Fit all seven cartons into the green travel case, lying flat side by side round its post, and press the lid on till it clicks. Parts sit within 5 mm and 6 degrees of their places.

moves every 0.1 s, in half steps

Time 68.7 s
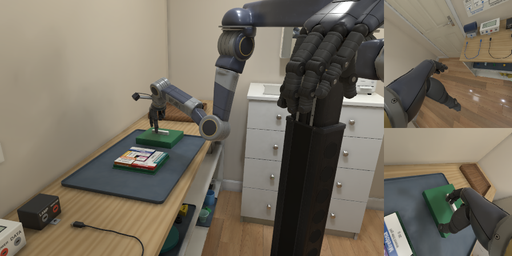C520 R457612563500600500477501597066t515506625i524587625m506587626r490540566l479539559e519587489 L540523339500600500589500546096t515512623i521394624m504394625r487393622l472396602e624521348

R512500553500536500500
R512500553502536499500
R512500553503536501500
R510500550501538502500
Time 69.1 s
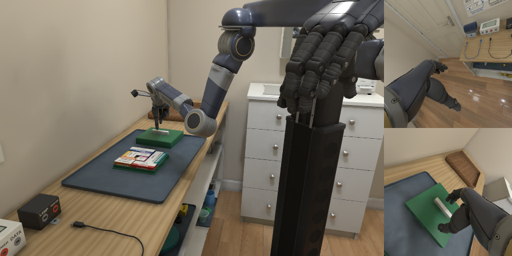C520 R460612574500600500504500600066t515506625i524587625m506587626r490540566l479539559e507583489 L540523339500600500589500546096t515512623i521394624m504394625r487393622l472396602e624521348

R508504544500538500500
R507512529502534499500
R504518516502530499500
R502516506500520500500
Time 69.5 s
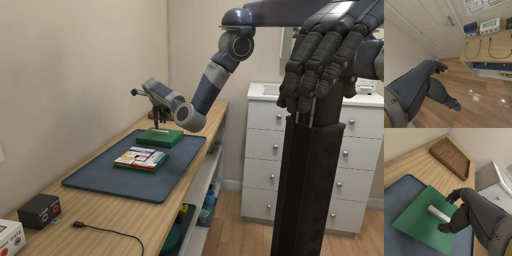C520 R461614581500600500529500596066t515506625i524587625m506587626r490540566l479539559e498578492 L540522339500600500589500546096t515512623i521394624m504394625r488393622l472396602e624521348

R503512503500510500500
R503506501
hold
hold
hold
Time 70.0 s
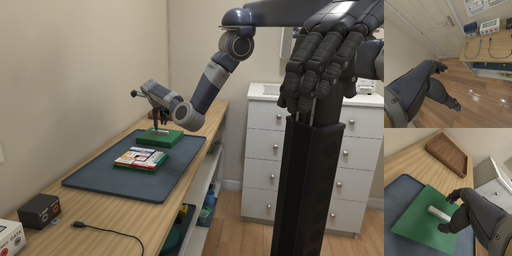C520 R461616581500600500534500594066t515506625i524587625m506587626r490540566l479539559e497578493 L540522339500600500589500546096t515512623i521394624m504394625r487393622l472396602e624521348

hold
R500500500
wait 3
R502502499t500505500i500495500m500495500
R502506499
R503510501i500495500m500495500
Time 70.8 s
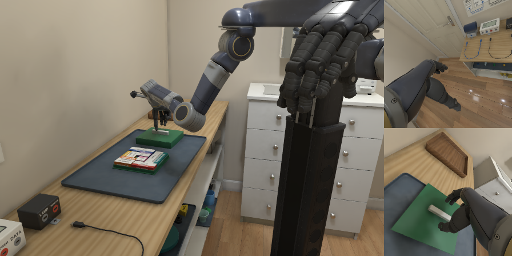C520 R461617581500600500534500594058t515510625i524582625m506583626r490540566l479539559e498578492 L540522339500600500589500546096t515512623i521394624m504394625r487393622l472396602e624521348

R503510501t500504500i500495500m500495500
R503508501t500504500i500495500m500495500
R501508502499500503500t500504500i500495500m500495500
R501508502t500504500i500495500m500494500
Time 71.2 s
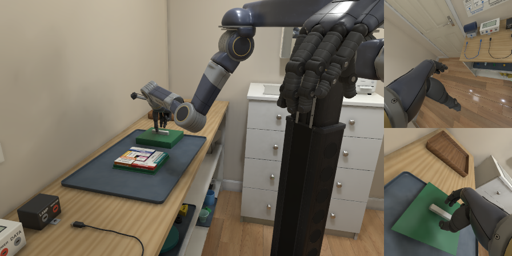C520 R461619581499600500534500594048t515514625i524576625m506577626r490540566l479539559e499579493 L540522339500600500589500546096t515512623i521394624m504394625r487393622l472396602e624521348

R503508501t500504500i500495500m500494500
R503510501t500504500i500495500m500494500
R503510501t500504500i500495500m500494500
R501510502t500505500i500495500m500494500
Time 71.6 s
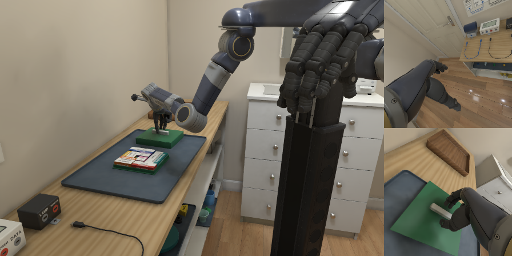C520 R461621581499600500534500594036t515519625i524570625m506569626r490540566l479539559e499579493 L540522339500600500589500546096t515512623i521394624m504394625r487393622l472396602e624521348

R501512502t500505500i500495500m500494500
R503514501t500505500i500495500m500494500
R503514501t500505500i500495500m500494500
R501510502t500505500i500495500m500494500
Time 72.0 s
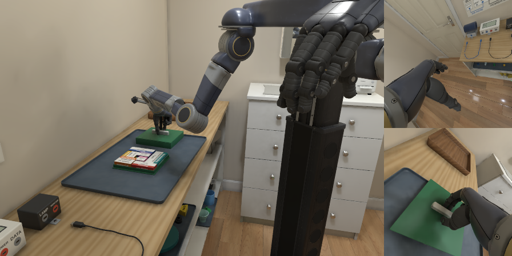C520 R461624581499600500534500594023t515525625i524564625m506562626r490540566l479539559e500580493 L540522339500600500589500546096t515512623i521394624m504394625r487393622l472396602e624521348

R501506502t500505500i500495500m500494500
Rt500506500i500495500m500499500
R502502499t500506500i500495500m500500499
Rt499506500i499494500
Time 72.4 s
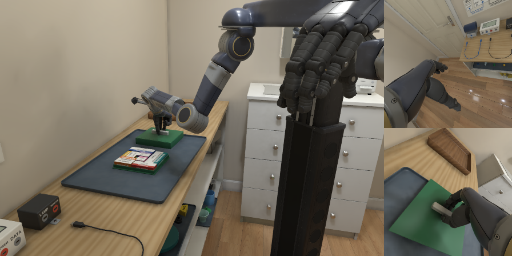C520 R461624581499600500534500594014t516530625i524559626m506560625r490540566l479539559e500580493 L540522339500600500589500546096t515512623i521394624m504394625r488393622l472396602e624521348

Rt500502499i499498499m500498499
Rt500506498i499497498m500495499r500500499l500500499
R501502502t501511496i499495497m500494498r500500497l501500497
Rt501513496i499494498m500494498
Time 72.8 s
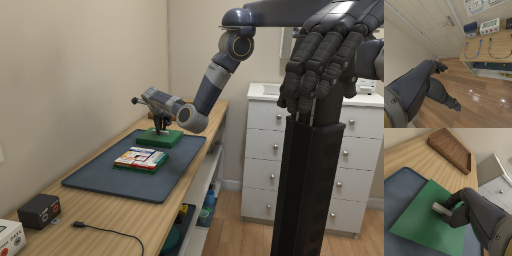C520 R461625581499600500534500594012t515531624i524558625m506558625r490540564l479539557e500580493 L540522339500600500589500546096t515512623i521394624m504394625r487393622l472396602e624521348

R501496502r500500497l501501497
R501486502r500500497l501501498
R501474502l500501498
R501464502r500500497l500500498
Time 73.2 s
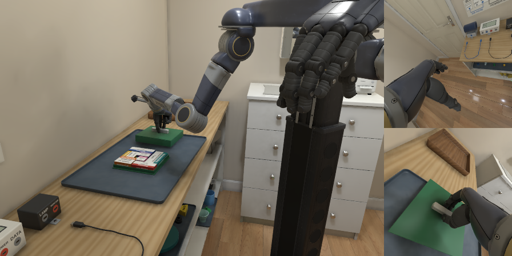C520 R461621581499600500534500594012t515532624i524558625m507558625r490540561l479540554e500580493 L540522339500600500589500546096t515512623i521394624m504394625r487393622l472396602e624521348

R503458501e483488494
R503460501t501511497r500501497l500501498
R500468500
R501482502
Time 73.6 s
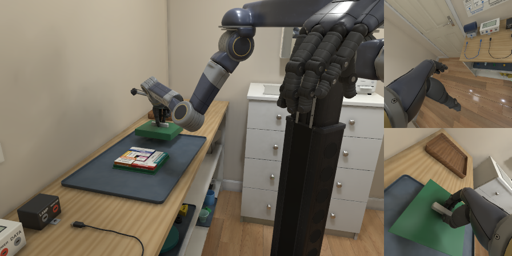C520 R461613581499600500534500594012t515531624i524558625m507558625r490541558l479541552e497578492 L540522339500600500589500546096t515512623i521394624m504394625r488393622l472396602e624521348

Rm499494497r499501498l500501499
hold
hold
R502486499r500502499
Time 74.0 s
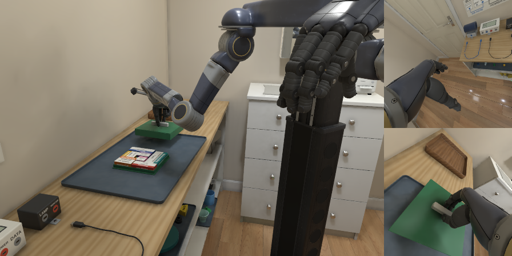C520 R461613581499600500534500594012t515531624i524558625m506558625r490542556l478542551e496577492 L540522339500600500589500546096t515512623i521394624m504394625r487393622l472396602e624521348

R500472494
R496458474
R493452453
R488464430
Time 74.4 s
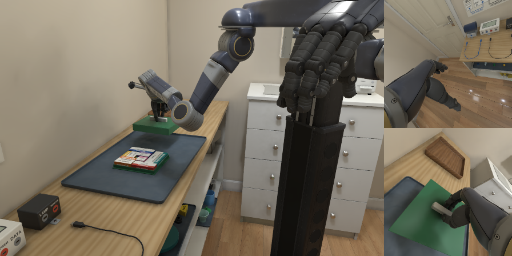C520 R460604573499600500534500594012t515531624i524558625m506558625r490543556l478542551e496576489 L540522339500600500589500546096t515512623i521394624m504394625r487393622l472396602e624521348

R483484410
R482496402501498497500
R482500402
R482500402e531498458
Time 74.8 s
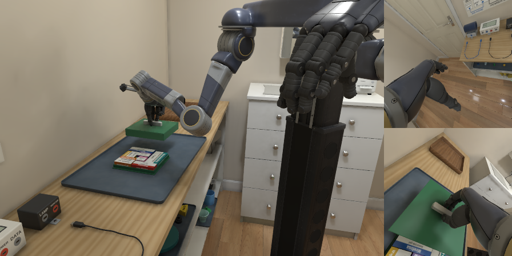C520 R455603552500600501533499594012t515531624i524558625m506558625r490543556l478542551e504578480 L540523339500600500589500546096t515512623i521394624m504394625r487393622l472396602e624521348

R481502400e527494460
R481510400498498501500e528496466
R482522402
R482538408499498498500
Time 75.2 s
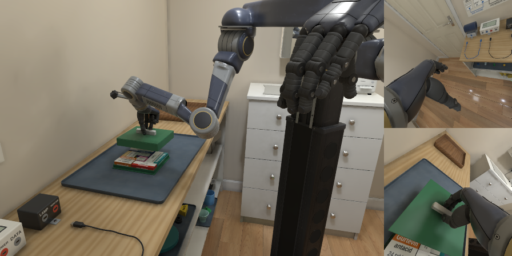C520 R451607530500600501532499595012t515531624i524558625m506558625r490543556l478542551e511577472 L540523339500600500589500546096t515512623i521394624m504394625r488393622l472396602e624521348

R484548418
R488542440
R493528464
R496512484
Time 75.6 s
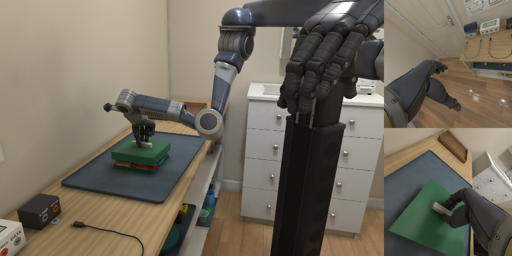C520 R449615518501600501532498595012t515531624i524558625m506558625r490543556l478542551e514578470 L540523339500600500589500546096t515512623i521394624m504394625r487393622l472396602e624521348

hold
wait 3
R501500504
hold
R502498506
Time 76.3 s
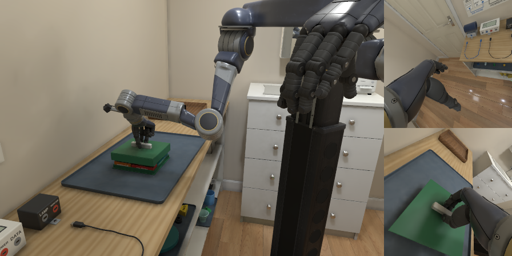C520 R448615518501600501531499595012t515531624i524558625m506558625r490543556l478542551e514578470 L540523339500600500589500546096t515512623i521394624m504394625r487393622l472396602e624521348

R501498504
hold
hold
R501502502500498500500
R501506502498496501500
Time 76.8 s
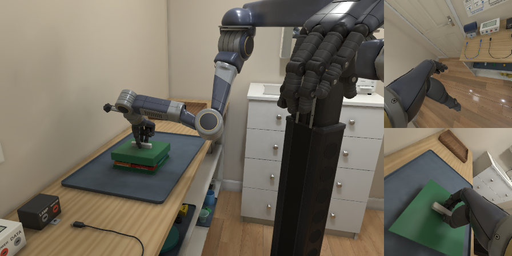C520 R448615518501600501531499595012t515531624i524558625m506558625r490543556l478542551e514578470 L540523339500600500589500546096t515512623i521394624m504394625r487393622l472396602e624521348

R501510502498496501500
R501510502
R501510502
R501510504
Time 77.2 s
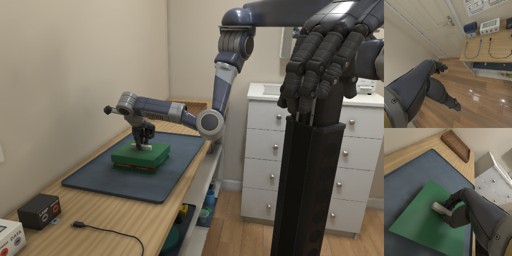C520 R448617518500600500529500596012t515531624i524558625m506558625r490543556l478542551e515578471 L540523339500600500589500546096t515512623i521394624m504394625r487393622l472396602e624521348

R501512504
R501512502
R501510502
R501510504
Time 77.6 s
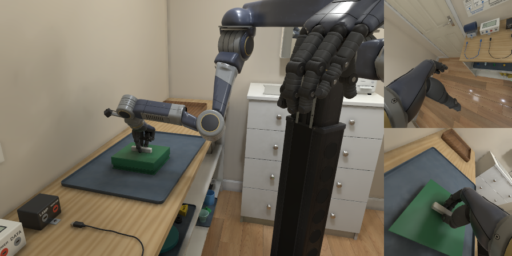C520 R448620518500600500529500596012t515531624i524558625m506558625r490543556l478542551e516579471 L540523339500600500589500546096t515512623i521394624m504394625r488393622l472396602e624521348

R501510504
R501508502
hold
hold
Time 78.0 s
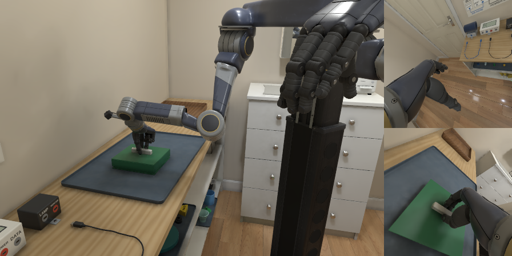C520 R448622518500600500529500596012t515531624i524558625m506558625r490543556l478542551e516579472 L540523339500600500589500546096t515512623i521394624m504394625r488393622l472396602e624521348

hold
R501508502
R501516502
R501518504
R503520501
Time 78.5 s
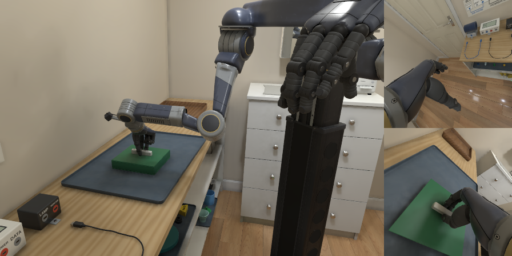C520 R448623518500600501529499596011t515531624i524558625m506557625r490543556l478542551e516580472 L541523339500600500589500546096t515512623i521394624m504394625r488393622l472396602e624521348

R501526502
R501530502
R501534502
R501538502
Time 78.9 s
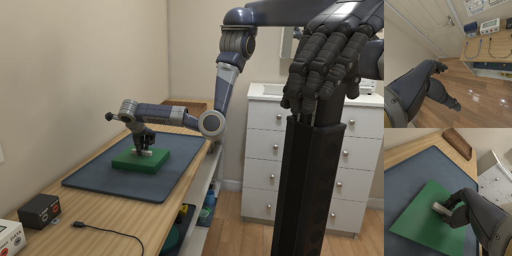C520 R448624518499600501529500596011t515531624i524558625m506558625r490543556l478542551e516580472 L541523338500600500589500546096t515512623i521394624m504394625r488393622l472396602e623521348

hold
hold
hold
R501528502t501509498i499496499m500496499
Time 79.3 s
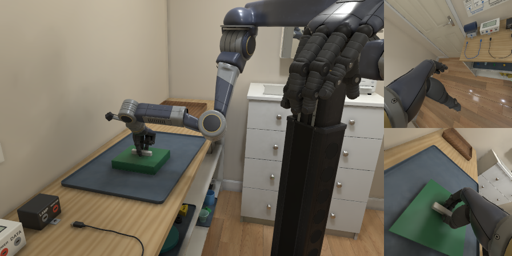C520 R448624518498600501529500596011t515531624i524558625m506557624r490543556l478542551e516580472 L541523338500600500589500546096t515512623i521394624m504394625r487393622l472396602e623521348

R501520502t500503500i500499500m500499500
R501512502t500499500i500501500m500501500
R503504501t500498500i500503500m500502500
R503494501t500496500i500504500m500503500e502496493
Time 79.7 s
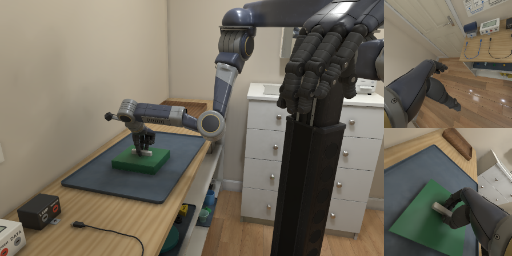C520 R448624518500600500529500596015t515530624i524559625m506559625r490543556l478542551e516580472 L540523339500600500589500546096t515512623i521394624m504394625r488393622l472396602e623521348

R503480501t500495500i500505500m500504500e498494490
R503460501t500489500i500513500m500513500r500498504l501498502e494490489
R504444500t500493500r500499503l501498503
R516430498r500498507l500498506
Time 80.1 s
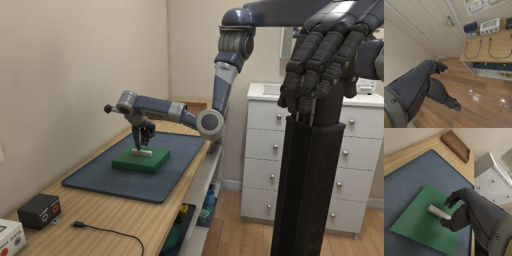C520 R449614518500600500529500596036t515520624i524572625m506571625r490542559l479540554e515578470 L541522339500600500589500546096t515512623i521394624m504394625r487393622l472396602e624521348

R530424495r500500504
R546426491r500500504e521486464
R558434489500500500500r500500502l501500502e531472446
R560452488m500501500r500500502e535474450
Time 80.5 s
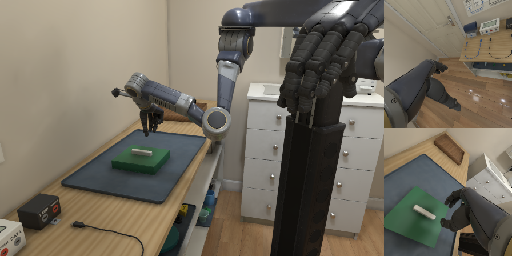C520 R459599515499600500529500596038t514520624i524573625m506573625r490541564l479539558e519575463 L540522339500600500589500546096t515512623i521394624m504394625r488393622l472396602e624521348

R548470492l501500502e531480465
R527488498r500499501l500500501e518490480
Rr500499501
Rr500499501
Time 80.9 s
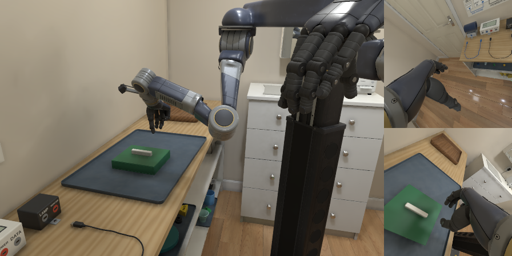C520 R464596514500600501529500596038t514520624i524573625m506574625r490540565l479539560e524572458 L541523339500600500589500546096t515512623i521394624m504394625r487393622l472396602e624521348

hold
R501500502
hold
hold
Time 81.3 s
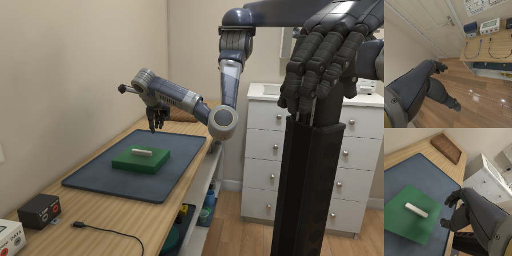C520 R464596514500600501529499596038t514520624i524573625m506574625r490540566l479539560e524572458 L541523339500600500589500546096t515512623i521394624m504394625r488393622l472396602e624521348

hold
hold
hold
hold
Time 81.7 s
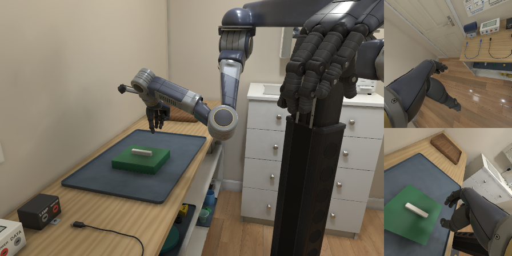C520 R464596514500600501529499596038t514520624i524573625m506574625r490540566l479539560e524572458 L540523339500600500589500546096t515512623i521394624m504394625r487393622l472396602e624521348

hold
hold
hold
hold
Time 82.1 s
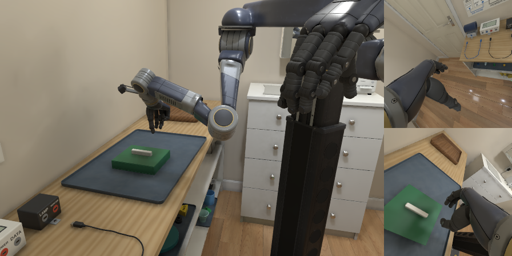C520 R464596514500600501529499596038t514520624i524573625m506574625r490540566l479539560e524572458 L541523339500600500589500546096t515512623i521394624m504394625r487393622l472396602e624521348

done
